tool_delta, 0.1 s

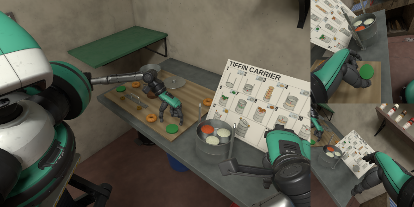R 222 428 320, 14 92 36, 34 -39 86, 96, tips 15 -12 123, 21 106 124, 4 106 125, -13 107 122, -28 104 102. L 5 644 712, -10 97 -24, -95 -3 31, 49, tips 15 -3 124, 15 -91 125, 6 -44 74, -10 -40 66, -22 -39 60. Base. Camera 706, -6 60 80, 99 10 0

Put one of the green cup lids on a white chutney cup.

R500500500t500500500i500500500r500500500 L499500503500500500501t500500500i500500500m500500500r500500499l500500500 B500500500
